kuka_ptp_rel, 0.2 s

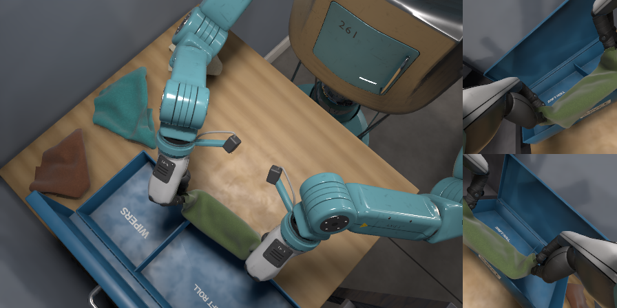R joints 61 12 -30 89 25 -97 33, 608 -118 1031, -2 11 -99, 100 3 -2, 0, tips 14 39 124, 22 50 126, 4 42 122. L joints 76 17 -56 85 38 -90 52, 608 72 1032, -2 -7 -100, -100 1 2, 0, tips 9 -39 124, 21 -47 124, 7 -51 126. Torso joints 317. Base. Camera 665 44 1773, -24 -17 -96, -60 80 1

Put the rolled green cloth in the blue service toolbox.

R: PTP_REL {A1 3.56, A2 -0.87, A3 -3.73, A4 -6.28, A5 1.93, A6 3.92, A7 1.22}
R: GRIP(0.5)
L: PTP_REL {A1 1.08, A2 -0.01, A3 0.17, A4 -5.08, A5 0.39, A6 2.55, A7 -3.23}
